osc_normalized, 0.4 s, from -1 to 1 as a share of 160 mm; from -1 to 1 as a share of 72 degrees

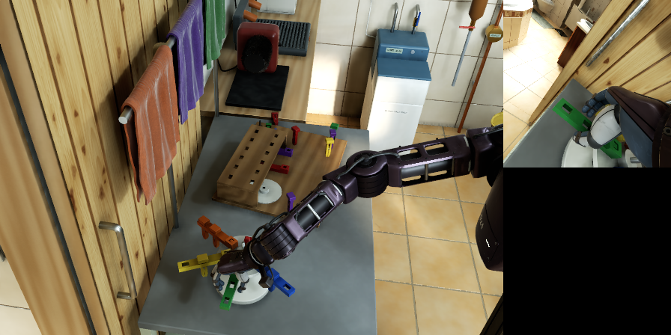R 654 71 118, 3 0 -100, 100 -9 3, 34, tips 13 16 105, 20 62 105, 5 62 105, -9 34 51, -19 34 46. Base. Camera 522 777 1093, 9 -76 -65, -99 -14 2

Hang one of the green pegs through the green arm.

[0.001, -0.001, 0.008, 0.000, 0.000, 0.000, 0.18, 0.000, 0.000, 0.000, 0.000, 0.000, 0.000, 0.000, 0.000, 0.000, -0.004, 0.006, 0.021, -0.001, 0.000, 0.008, 0.000, 0.000, 0.000]
